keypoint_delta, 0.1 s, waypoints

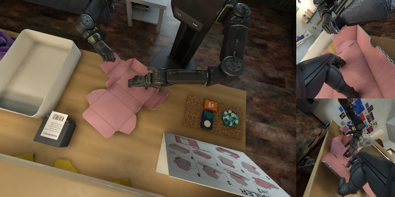R -172 660 433, 11 96 -27, 75 -26 -61, 21, tips 13 16 89, 14 62 91, 5 37 62, -8 34 55, -18 33 50. L -7 697 300, -4 100 -7, 93 1 -36, 77, tips 11 6 104, 17 -84 105, 3 -83 104, -11 -85 102, -23 -83 88. Base. Camera 711, 6 95 31, 100 -6 0

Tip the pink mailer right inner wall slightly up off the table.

R510495490505498498498501504t500504500i500500500m500500500r499500500l500500500 L499510499500499501509502499t501499500i500499500m501499501r500500500l500499499 B500501500
